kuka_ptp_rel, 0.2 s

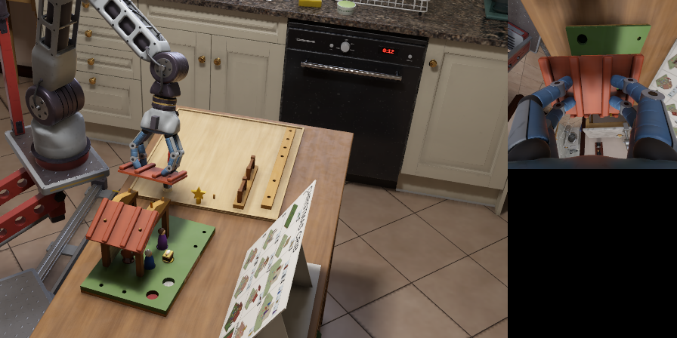R joints 68 7 115 -28 55 -1, 376 -462 202, -31 -24 -92, 62 -78 0, 54, tips 18 -36 147, 18 34 146, -18 34 146, -18 -36 146. Torso joints 383. Base. Camera -267 -1791 1253, 47 66 -58, 83 -55 5

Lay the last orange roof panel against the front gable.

PTP_REL {A1 2.78, A2 1.66, A3 -0.59, A4 -1.47, A5 -2.06, A6 -1.18}
GRIP(39.3)
